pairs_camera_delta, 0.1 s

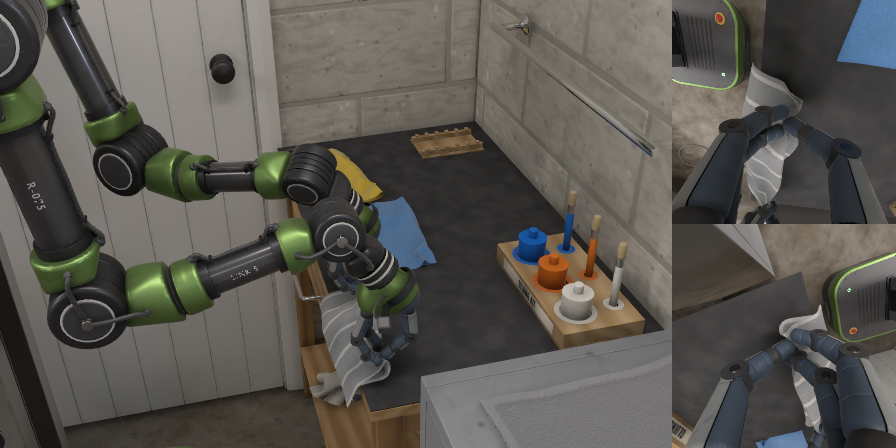R 78 197 1195, 3 85 52, -100 1 4, 0, tips 0 3 142, 12 15 144, -12 -2 145. L 32 102 1352, 3 85 52, 96 -17 23, 0, tips 0 8 141, 12 -3 146, -12 -5 144. Base. Camera 1649, -5 -85 -53

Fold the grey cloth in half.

R: position x=+23 y=+2 z=+8 rotation rx=+0.0 ry=+0.1 rz=-0.1 thumb thumb_x=+0 thumb_y=+19 thumb_z=-13 index index_x=+0 index_y=-11 index_z=-4 middle middle_x=+0 middle_y=-19 middle_z=-11 | L: position x=+23 y=+2 z=+7 rotation rx=+0.0 ry=+0.1 rz=-0.2 thumb thumb_x=+0 thumb_y=-18 thumb_z=-9 index index_x=+0 index_y=+20 index_z=-11 middle middle_x=+0 middle_y=+14 middle_z=-7 | base forward=+0 left=+0 turn_left=+0.0
